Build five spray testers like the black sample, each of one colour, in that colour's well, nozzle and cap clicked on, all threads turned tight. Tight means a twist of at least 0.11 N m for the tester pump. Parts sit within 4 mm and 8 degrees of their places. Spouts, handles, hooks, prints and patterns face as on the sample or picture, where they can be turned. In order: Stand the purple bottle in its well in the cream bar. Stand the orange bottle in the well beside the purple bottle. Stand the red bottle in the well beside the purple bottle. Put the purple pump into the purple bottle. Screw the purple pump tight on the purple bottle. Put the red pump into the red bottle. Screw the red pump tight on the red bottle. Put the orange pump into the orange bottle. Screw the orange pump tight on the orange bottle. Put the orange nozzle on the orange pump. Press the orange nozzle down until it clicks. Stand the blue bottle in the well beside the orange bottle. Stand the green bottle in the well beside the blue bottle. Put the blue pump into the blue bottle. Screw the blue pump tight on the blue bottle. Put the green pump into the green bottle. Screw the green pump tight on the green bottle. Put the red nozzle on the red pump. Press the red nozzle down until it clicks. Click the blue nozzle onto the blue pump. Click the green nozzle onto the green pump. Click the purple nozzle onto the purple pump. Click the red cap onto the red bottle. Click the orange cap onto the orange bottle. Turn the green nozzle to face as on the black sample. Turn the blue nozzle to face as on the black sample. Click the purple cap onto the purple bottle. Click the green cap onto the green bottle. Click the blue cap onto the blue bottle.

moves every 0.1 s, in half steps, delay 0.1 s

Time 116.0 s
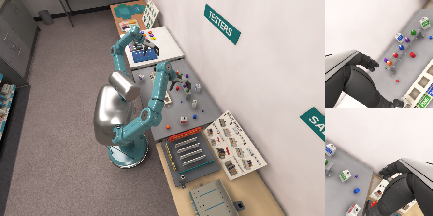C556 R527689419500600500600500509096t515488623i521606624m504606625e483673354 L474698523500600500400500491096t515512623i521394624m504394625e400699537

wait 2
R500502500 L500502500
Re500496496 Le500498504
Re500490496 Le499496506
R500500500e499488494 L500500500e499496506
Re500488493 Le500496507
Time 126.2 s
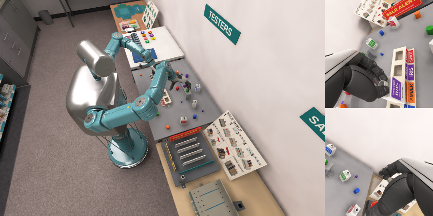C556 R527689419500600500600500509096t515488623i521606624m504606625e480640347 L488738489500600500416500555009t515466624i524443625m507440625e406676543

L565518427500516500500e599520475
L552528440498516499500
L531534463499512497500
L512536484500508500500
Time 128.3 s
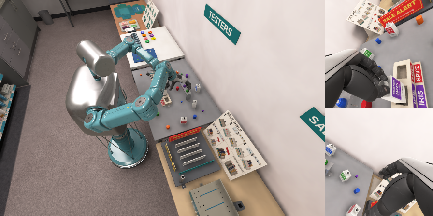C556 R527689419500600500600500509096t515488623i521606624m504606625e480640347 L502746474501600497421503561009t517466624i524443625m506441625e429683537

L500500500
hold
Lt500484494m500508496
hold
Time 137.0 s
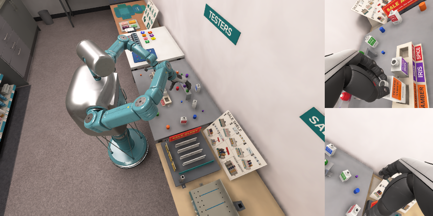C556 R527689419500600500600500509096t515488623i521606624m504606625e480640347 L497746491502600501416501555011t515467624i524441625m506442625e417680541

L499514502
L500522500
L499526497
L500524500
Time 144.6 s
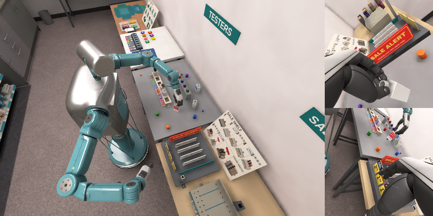C556 R473731292500600500543500590096t515488623i521606624m504606625e396688275 L525738426501600501457500590010t516467624i524442625m506443626e467689500

L440500599501552503500
L441504598502550501500e459500554
L449518586502546501500e463502543
L459530569501540503500e473508528
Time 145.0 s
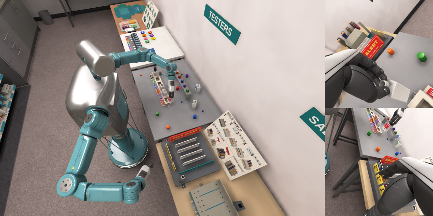C556 R473731292500600500543500590096t515488623i521606624m504606625e396688275 L513738447501600501493499600010t516467624i524442625m506443626e458690514

L475540543501530503500
L490536520502522501500
L497524505502512501500
hold
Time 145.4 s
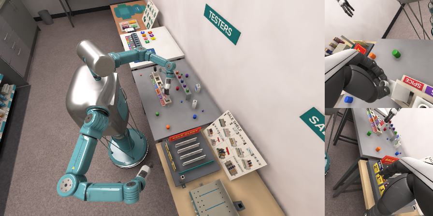C556 R473731292500600500543500590096t515488623i521606624m504606625e396688275 L508744457501600500514500599010t516467624i524442625m506443626e455692517

hold
hold
L502500501497508498500
L501504503493516496500
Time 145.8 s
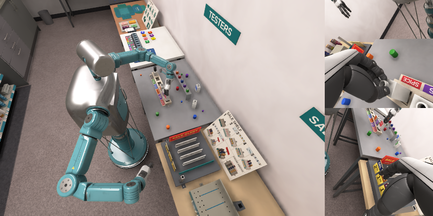C556 R473731292500600500543500590096t515488623i521606624m504606625e396688275 L507746457500600501518499598010t516467624i524442625m506443626e455693517

L501514503495512497500
L499522502
L500526500
L500524500
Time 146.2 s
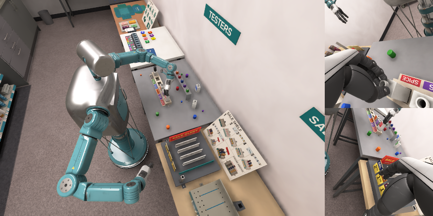C556 R473731292500600500543500590096t515488623i521606624m504606625e396688275 L507748458502600498525502597010t516467624i524442625m506443626e455695516

L500520500
L500516500
L500512500
L500510500
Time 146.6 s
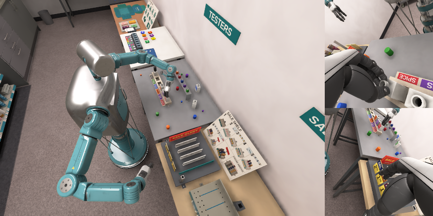C556 R473731292500600500543500590096t515488623i521606624m504606625e396688275 L507753458502600498525502597010t516467624i524442625m506443626e455697515

hold
L500502500t500483495m500510495
hold
hold
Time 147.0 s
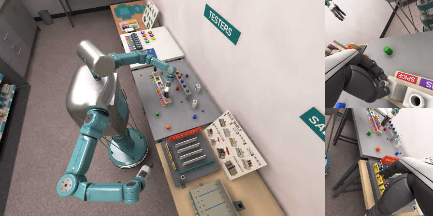C556 R473731292500600500543500590096t515488623i521606624m504606625e396688275 L507754458502600498525502597010t516467624i524442625m506443626e455697515

Lt500491498i499504499m499505498
L500498500t500500499i499500500m499500500
L500496500t500501500i500499500m499499500
L500494500498498499500t500501500i500498500m500498500
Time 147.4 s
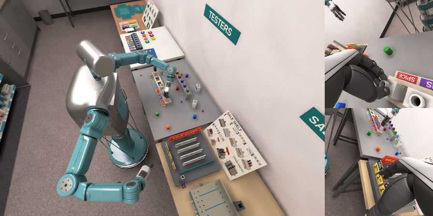C556 R473731292500600500543500590096t515488623i521606624m504606625e396688275 L507754458502600498525502597011t516469625i524442625m506443626e455697515

L500484500500488500500t500501500i500498500m500498500
L503474502500474500500t500502500i500497500m500497500
L517462511500458500500t500507500i500491500m500488499e483476527
L533456523499446502500t500512500i500486500m500484499e485470528
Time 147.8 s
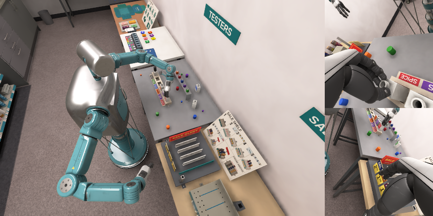C556 R473731292500600500543500590096t515488623i521606624m504606625e396688275 L508751458503600498516502599016t516471625i524439625m506440626e453696517

L550462534501438503500t500516499i500483500m500482499
L562474541502434501500t500512500i500487500m500488500
R500500500 L567482544500432500500t500506500
L567488547500432500500
